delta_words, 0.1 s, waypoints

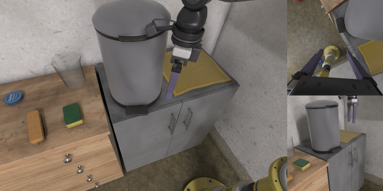R 83 338 325, -9 100 -5, 28 7 96, 80. Camera 1402, 0 77 64, 100 0 0

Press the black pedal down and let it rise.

R close 40
